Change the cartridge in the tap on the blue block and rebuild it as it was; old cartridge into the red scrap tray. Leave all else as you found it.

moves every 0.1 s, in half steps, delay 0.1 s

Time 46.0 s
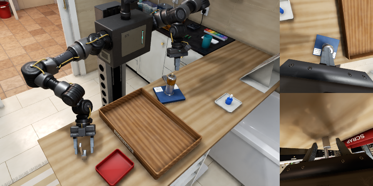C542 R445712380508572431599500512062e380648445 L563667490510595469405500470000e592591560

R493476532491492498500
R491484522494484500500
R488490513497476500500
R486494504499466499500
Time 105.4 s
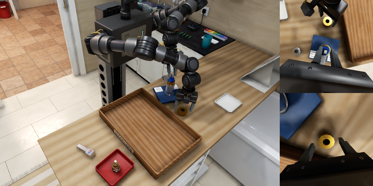C542 R574712453500600500598500479070e515621464 L558679491515591461404504472026e587589556

R500528500
hold
R500504500
hold
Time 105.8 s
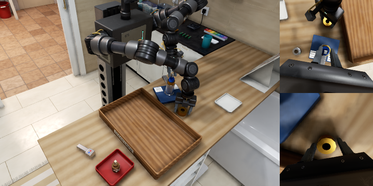C542 R574716453500600500598500479071e515623464 L558679490515591461404504472026e587589556

R500500500501500499460
R500500500501500499460
R500500500500500500460
R500500500500500500460
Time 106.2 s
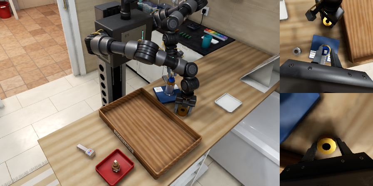C542 R574716453500600500598500479059e515623463 L558679490515591461404504472026e587589556

R500500500500500500460
R500500500500500500490
R500500500500500500490
R500500500500500500490
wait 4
R500490500 L499492499500500500540
R500480500 L499482499499500501540
